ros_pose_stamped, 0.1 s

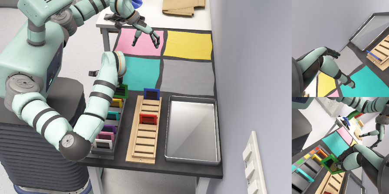R 419 -71 187, 0 -1 -100, 0 100 -1, 0, tips 13 34 104, 16 46 105, 5 46 106. L 500 137 233, 0 0 -100, -100 0 0, 81, tips 13 10 103, 18 -89 104, 3 -90 105. Base. Camera 628 -935 973, -8 71 -70, 99 11 0
right_pose: {position: {x: 0.4192, y: -0.0707, z: 0.1870}, orientation: {x: 0.001, y: 1.000, z: -0.004, w: 0.002}}
right_gripper: {position: 0.0000}
right_thumb: {thumb_x: 0.0132, thumb_y: 0.0335, thumb_z: 0.1041}
right_index: {index_x: 0.0164, index_y: 0.0458, index_z: 0.1049}
right_middle: {middle_x: 0.0049, middle_y: 0.0457, middle_z: 0.1057}
left_pose: {position: {x: 0.4997, y: 0.1369, z: 0.2326}, orientation: {x: 0.707, y: -0.707, z: -0.001, w: 0.001}}
left_gripper: {position: 0.0806}
left_thumb: {thumb_x: 0.0127, thumb_y: 0.0103, thumb_z: 0.1033}
left_index: {index_x: 0.0178, index_y: -0.0890, index_z: 0.1043}
left_middle: {middle_x: 0.0034, middle_y: -0.0895, middle_z: 0.1052}
base: {forward: 0.0000, left: 0.0000, turn_left: 0.000}

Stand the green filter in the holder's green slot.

right_pose: {position: {x: 0.3942, y: -0.0763, z: 0.1764}, orientation: {x: 0.000, y: 1.000, z: -0.004, w: -0.002}}
right_thumb: {thumb_x: 0.0168, thumb_y: 0.0634, thumb_z: 0.0876}
right_index: {index_x: 0.0167, index_y: 0.0266, index_z: 0.0949}
right_middle: {middle_x: 0.0043, middle_y: 0.0338, middle_z: 0.0995}
left_pose: {position: {x: 0.4998, y: 0.1370, z: 0.2325}, orientation: {x: 0.708, y: -0.707, z: -0.001, w: 0.000}}
base: {forward: 0.0002, left: 0.0000, turn_left: 0.000}
